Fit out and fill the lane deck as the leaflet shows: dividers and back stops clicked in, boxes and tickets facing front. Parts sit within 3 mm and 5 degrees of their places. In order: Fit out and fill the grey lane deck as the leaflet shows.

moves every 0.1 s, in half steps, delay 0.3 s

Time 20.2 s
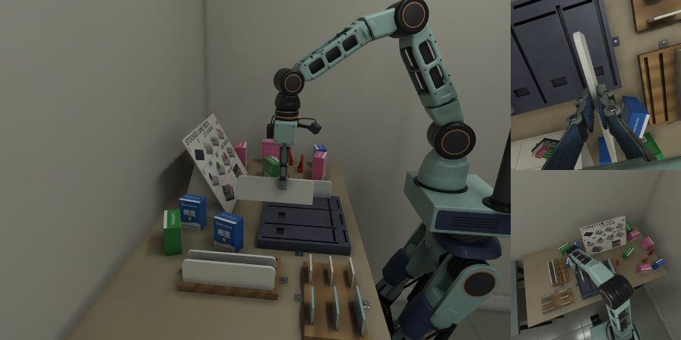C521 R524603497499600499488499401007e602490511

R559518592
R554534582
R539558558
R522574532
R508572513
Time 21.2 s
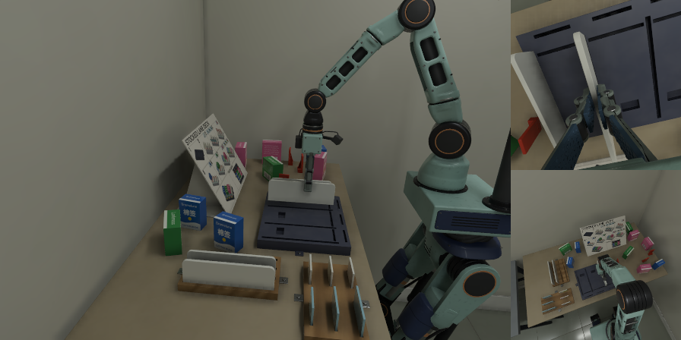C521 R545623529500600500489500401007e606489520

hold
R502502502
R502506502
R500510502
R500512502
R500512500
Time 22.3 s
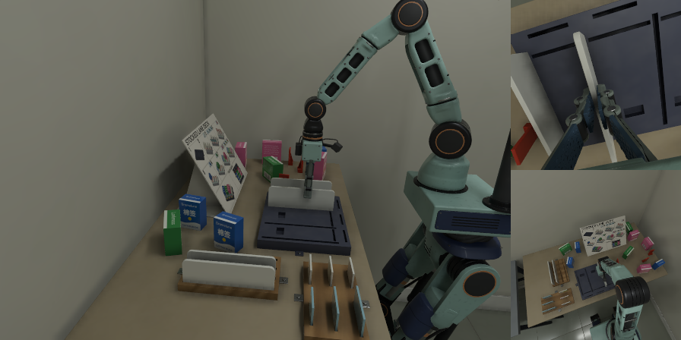C521 R546627529500600500489500401007e603491521

R500512500
R500512500
R500518500
R500518500
R500500500
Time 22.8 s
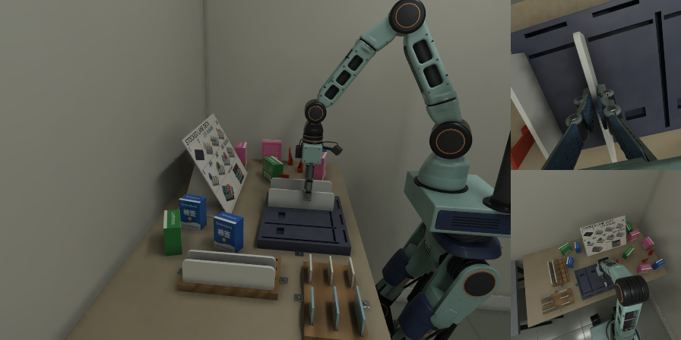C521 R546629529499600500489500401007e601491522

hold
hold
hold
hold
hold
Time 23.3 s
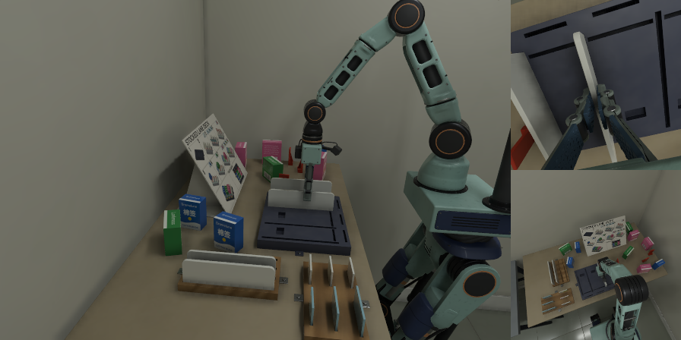C521 R545629529500600500489500401007e601492522

R500500500500500500513
hold
hold
hold
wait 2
R500486500
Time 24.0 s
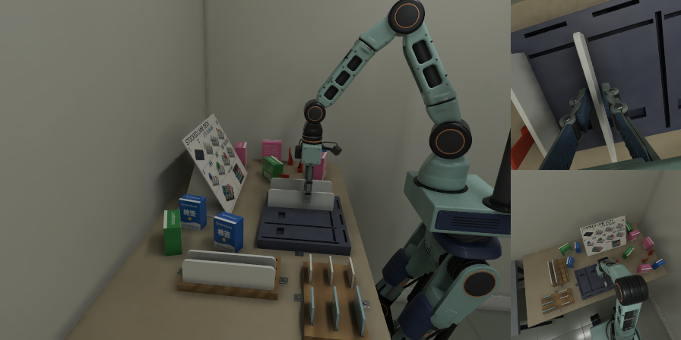C521 R545629529500600500489500401020e601492522

R500468500
R500450496
R495440489
R478444462
R460456432
R445474412
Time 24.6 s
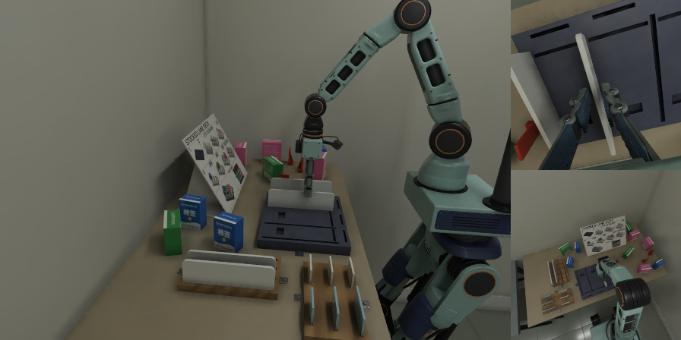C521 R545621528500600500488500401020e608488519

R442490402500500500497
R440500400498500500500
R440504400
R440506400
R442508398
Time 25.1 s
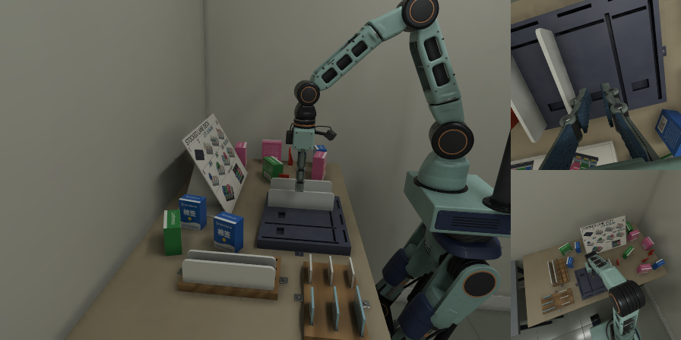C521 R533613508500600501488501401017e601490512

R440508400
R440508400
R440508398
R440506400
R440506400
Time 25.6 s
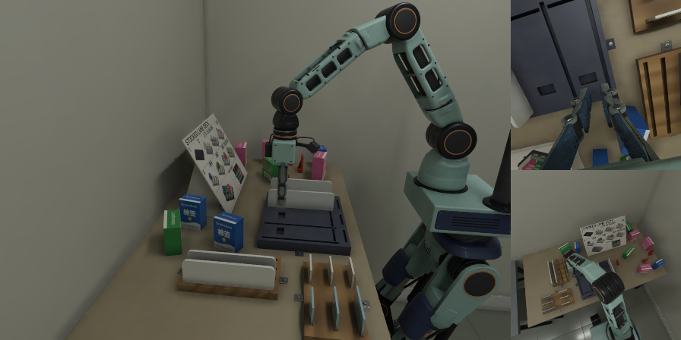C521 R516614480500600500488500401017e586499503

R440508400498500500500
R445508406
R450508415
R460504432
R470504451
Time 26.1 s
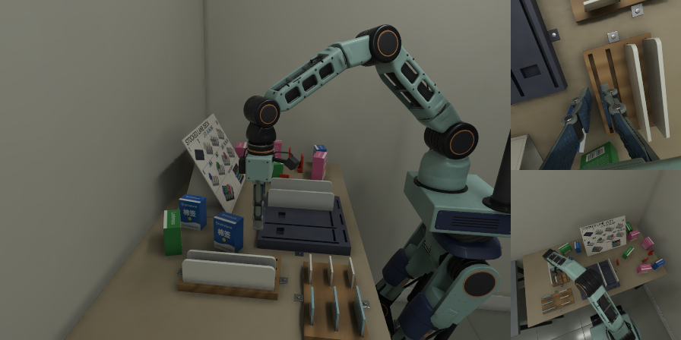C521 R500616453501600500488500401017e571515488

R481502474
R493502489
hold
R500500500
hold
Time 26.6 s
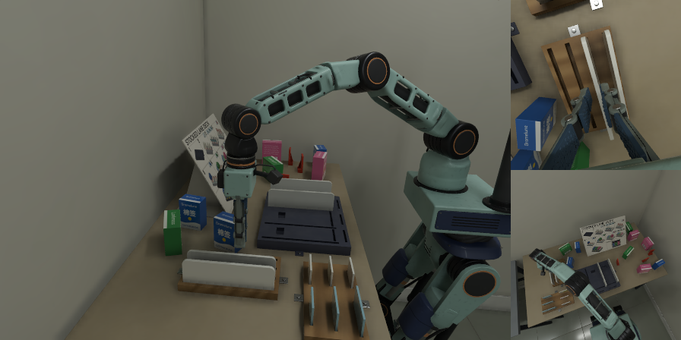C521 R492617439500600500488500401017e566526480

hold
R500512500
R500526500
R498544500
R498554500e486522504
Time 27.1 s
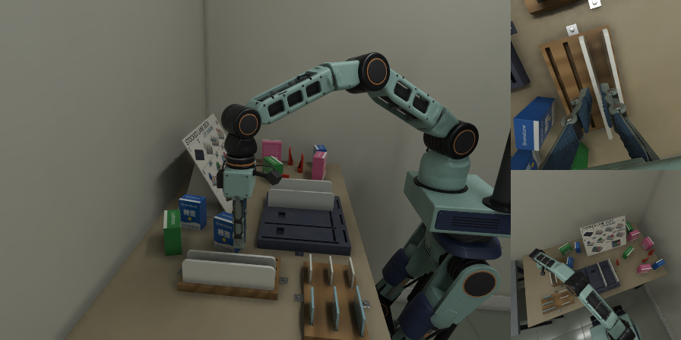C521 R492618439500600500488500401017e566526480

R500552500
R500540500
R500522500
R502510500
R500504500
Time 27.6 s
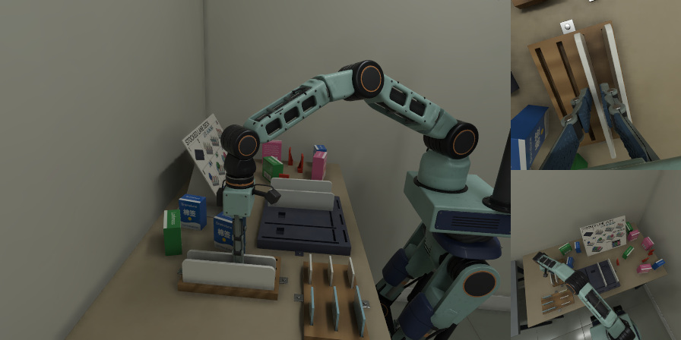C521 R491631439500600500488500401017e563531480

hold
R500500500500500500483
hold
hold
hold
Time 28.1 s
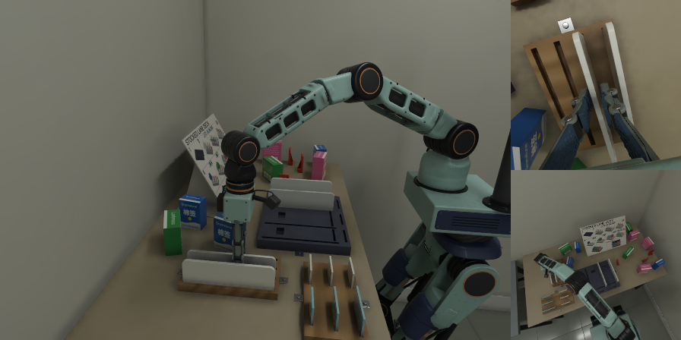C521 R492632439500600500488500401017e563531480

hold
hold
hold
hold
R500486500
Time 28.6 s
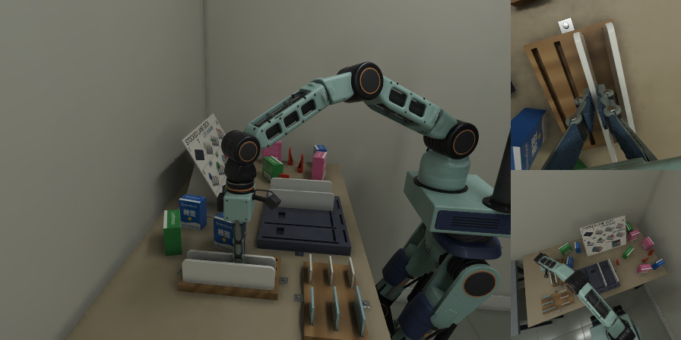C521 R492632439500600500488500401007e563531480

R500468500
R502444502
R507424507
R519408524
R533406540
R551420560
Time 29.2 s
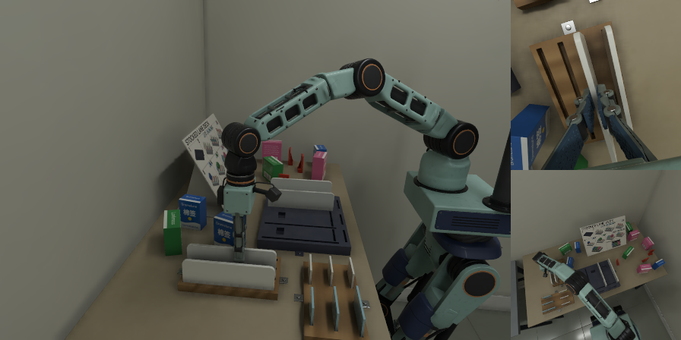C521 R492623439500600500488500401007e566526481

R565442575
R572466586
R575486590
R577498592
R579504591
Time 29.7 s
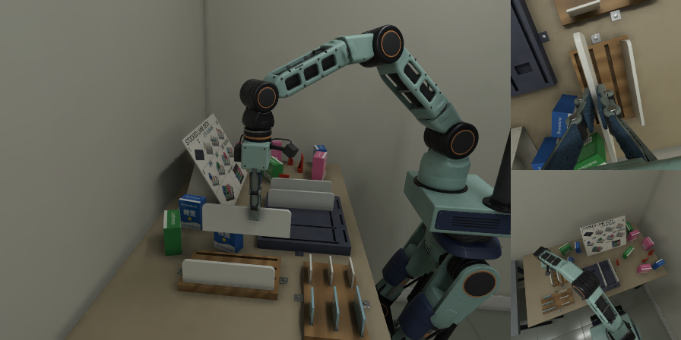C521 R504603454499600499488499401007e582503494

R577508592
R575514590502500500500
R573524588
R570536584
R558556570
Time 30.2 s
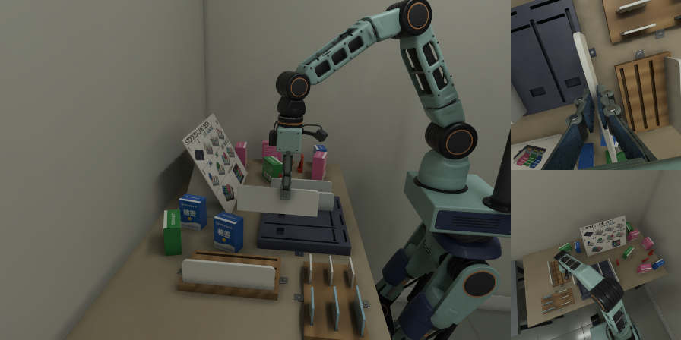C521 R525604479499600499488499401007e601490504

R542570553
R524568529
R511554511
R504530502
R500512500
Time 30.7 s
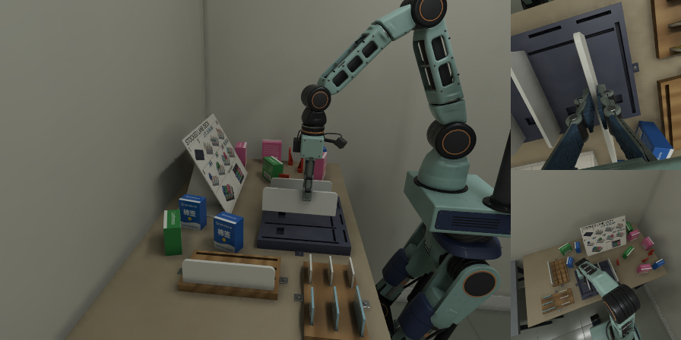C521 R541618498499600499488499401007e604488509

hold
hold
R500500500
hold
hold
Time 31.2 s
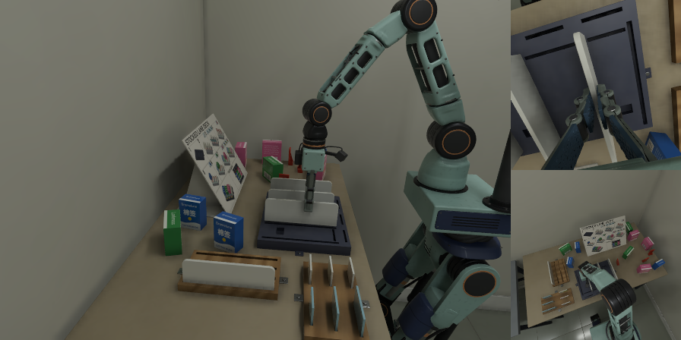C521 R542624498499600500489500401007e601490509

R500504502
R502508504
R502510504
R500510500
R500510500
R500510500
R500512500
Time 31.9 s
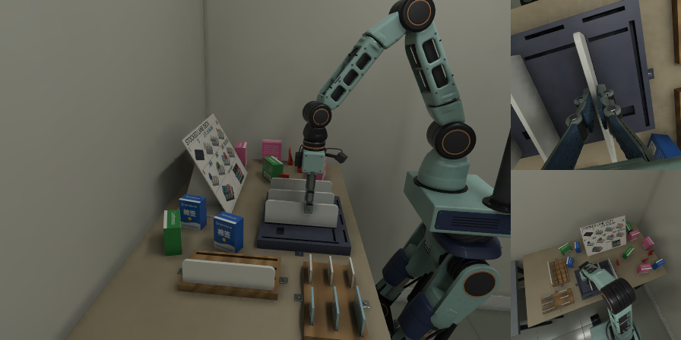C521 R542626499500600500489500401007e600490509

R500512500e491506507
R500512500
R500510500
R500512500
R500518500
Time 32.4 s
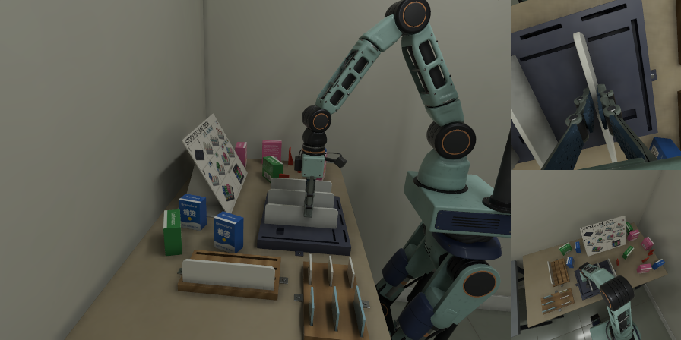C521 R542629499499600500489500401007e598492510

R500520500
R498500500
R500500500
hold
hold
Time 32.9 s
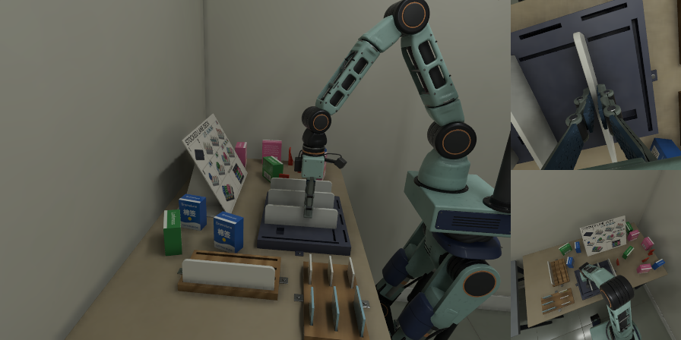C521 R542629499500600500489500401007e598492510

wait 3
R500504500
R500508500
R500514500
R500518500
R500522500
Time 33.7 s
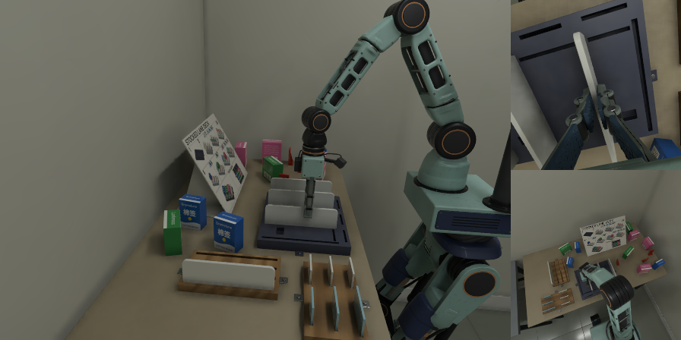C521 R542629499500600500489500401007e597492510

hold
hold
R500514500
R500506500500500500513
R500504500
hold
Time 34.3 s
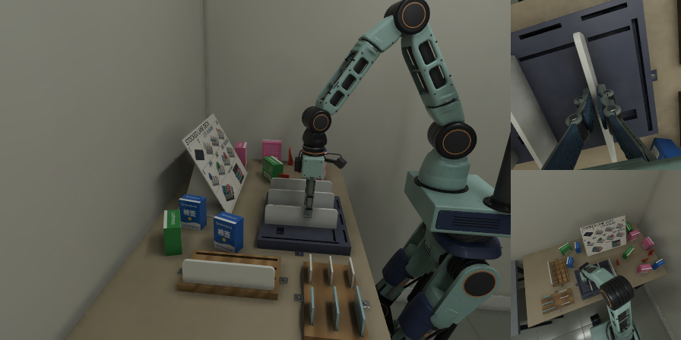C521 R542629499499600500489500401007e597492510

hold
hold
hold
R500486500
R500468500
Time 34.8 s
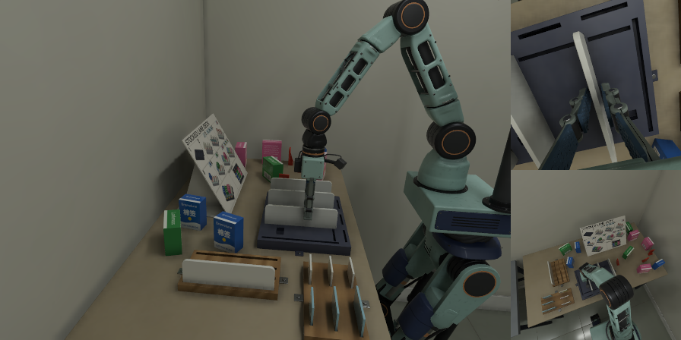C521 R542630499500600500489500401020e597492510

R500450500
R498438496
R488440481
R471450461
R452472435
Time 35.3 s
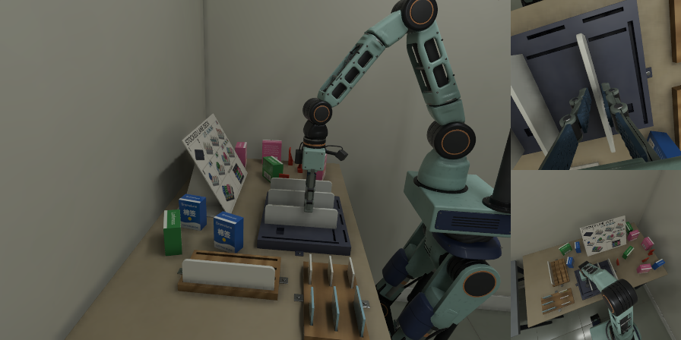C521 R542619498499600500489500401020e605488509

R438492417
R431504407
R431508405
R433510405
R431510405498500500500
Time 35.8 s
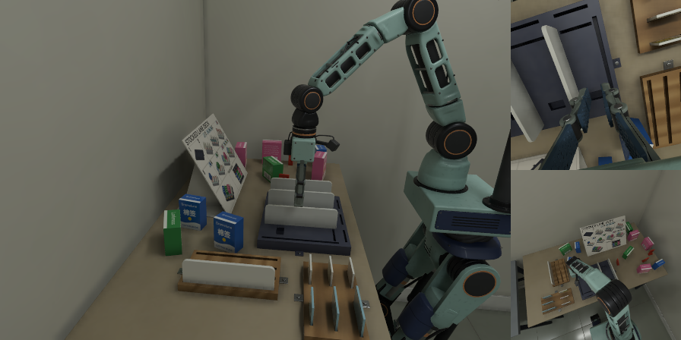C521 R528613481500600501488500401020e597492504

R431508405
R431508409
R431508407
R431510407
R436510413
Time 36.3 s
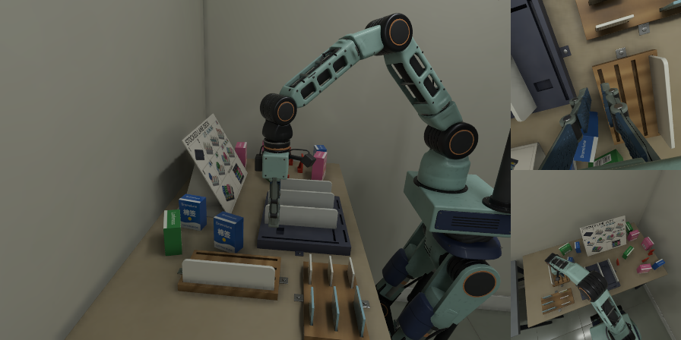C521 R510615455501600501488501401020e579506492

R440508420
R450506435
R464504454
R479502474
R491500491
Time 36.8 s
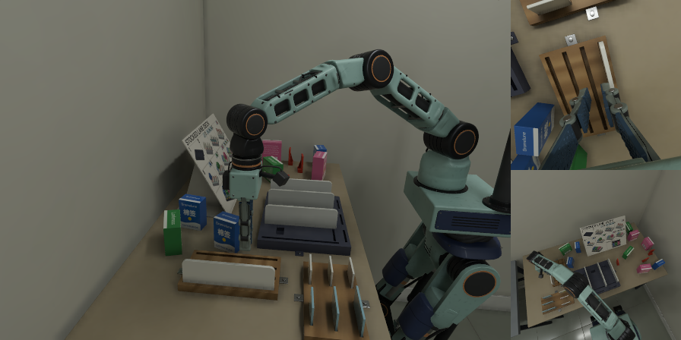C521 R493617433501600501488501401020e566528476

hold
hold
hold
R500512498
R500528498
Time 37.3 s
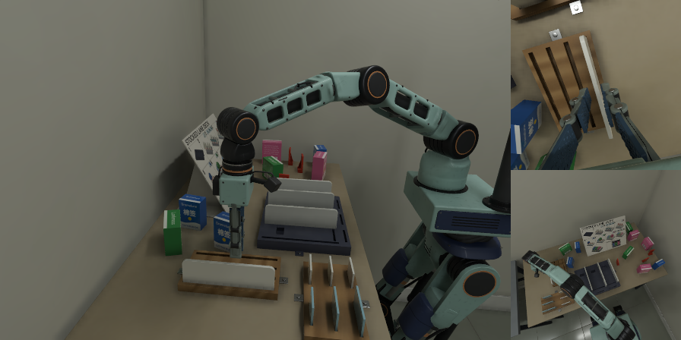C521 R490617429500600500488500401020e565532473

R500546500
R500552500
R500550500
R500540500
R500524500
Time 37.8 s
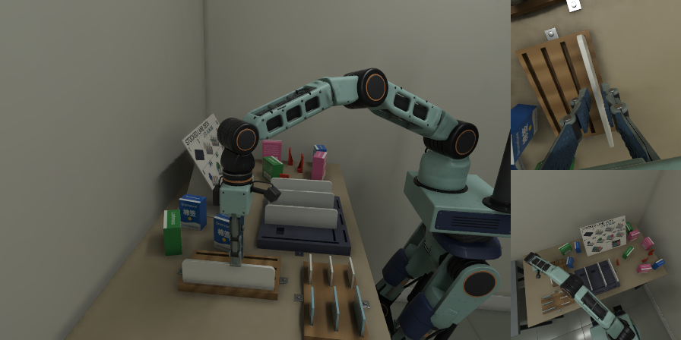C521 R490626429500600500488500401020e564535473

R498510500
R500502500
hold
hold
R500500500500500500480
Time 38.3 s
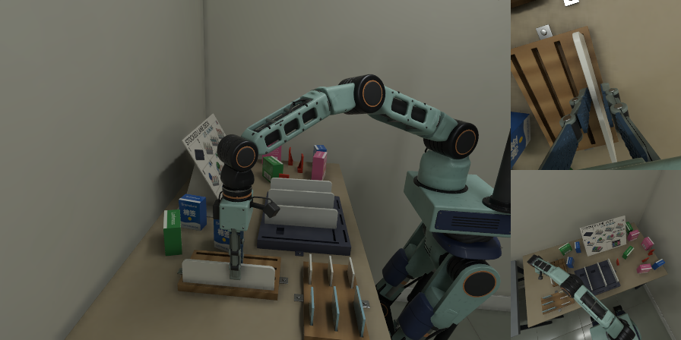C521 R490632429500600500488500401020e563537473

hold
hold
hold
hold
hold
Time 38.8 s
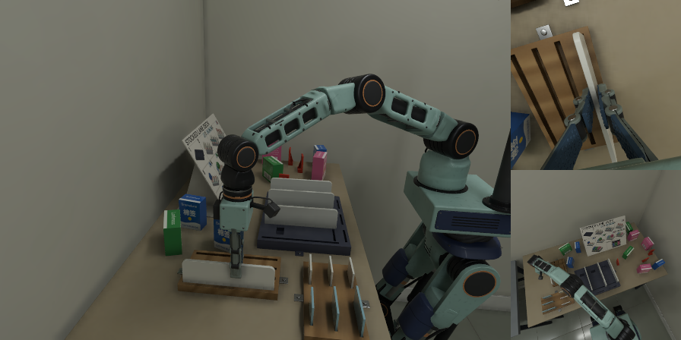C521 R490632429500600500488500401008e563537473

hold
hold
R500484500
R502468502
R511448511
R525440525e518440530
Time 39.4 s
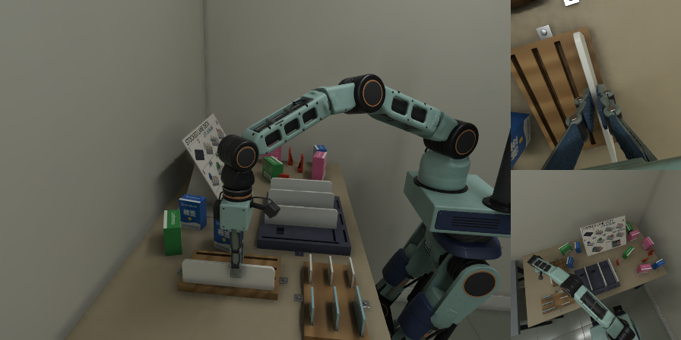C521 R490631429500600500488500401007e563537473

R548442549
R571456570
R582470581
R584478583
R584486583
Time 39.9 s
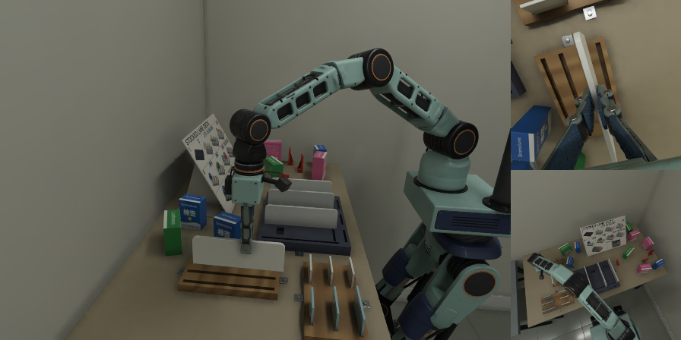C521 R500617439499600500488500401007e571517483

R584490585
R586496585
R584502585502500498500
R580516579
R568528569
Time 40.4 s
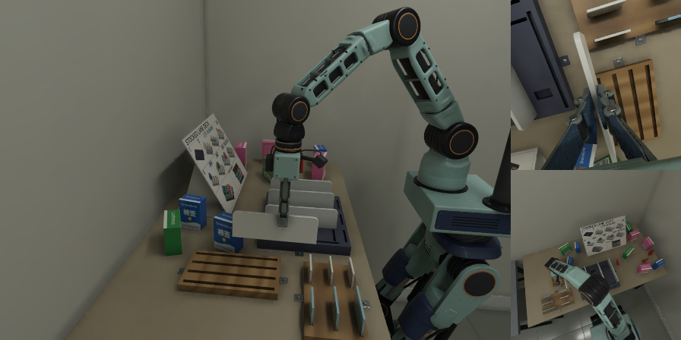C521 R523614462499600499488499401007e590496497

R546538545
R521542522
R507532507
R502514502
R500502500
